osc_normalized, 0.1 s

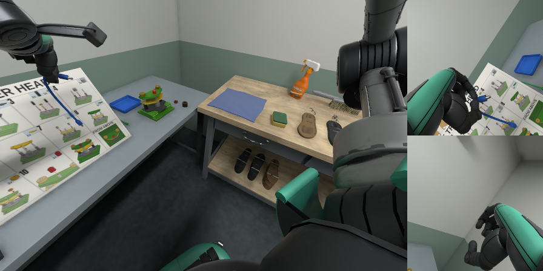R 482 -234 592, 75 0 -66, 66 0 75, 15, tips 17 26 106, 17 68 108, 6 44 74, -10 40 66, -21 39 59. L 598 93 307, 38 23 -90, -92 0 -39, 0, tips 16 -37 107, 19 -52 109, 7 -45 62, -10 -43 55, -22 -42 50. Base. Head -30 38. Camera 125 -44 456, 60 -40 -70, -50 -86 6

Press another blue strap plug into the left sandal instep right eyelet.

[0.000, 0.000, 0.000, 0.000, 0.000, 0.000, 0.69, 0.000, 0.000, 0.000, 0.000, 0.000, 0.000, 0.000, 0.000, 0.000, 0.000, 0.000, 0.000, 0.000, 0.000, 0.000, -0.018, 0.044, 0.063, 0.045, -0.016, -0.052, 1.00, 0.000, 0.000, 0.000, 0.000, 0.000, 0.000, 0.000, 0.000, 0.008, 0.000, 0.000, 0.000, 0.000, 0.000, 0.000, 0.000, 0.000, 0.000, 0.000, 0.000]
